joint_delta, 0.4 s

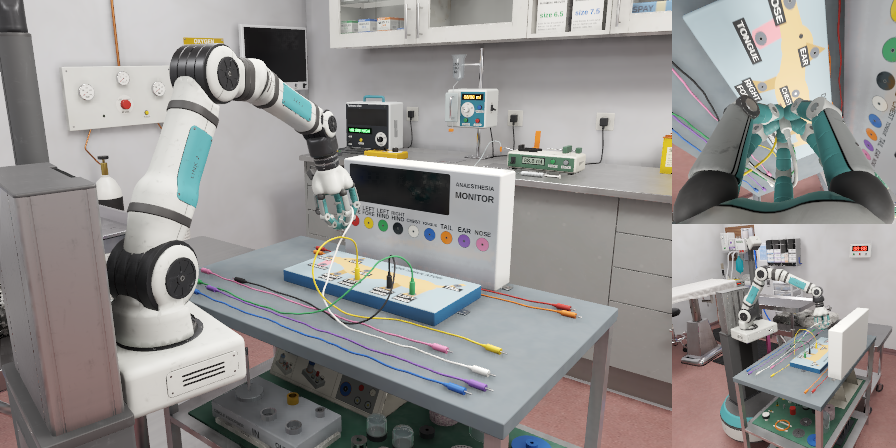R joints -24 22 92 -9 57 90, 621 214 161, 21 -5 -98, 46 -87 14, 8, tips 0 -13 143, 11 -4 143, 8 9 143, -7 9 143, -11 -4 143. Torso joints 602. Base. Camera -259 -909 537, 59 77 -26, 79 -61 -2

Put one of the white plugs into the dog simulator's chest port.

R505632408379537540492t500510494i484505490m490487490r511487489l514505490 B500500500
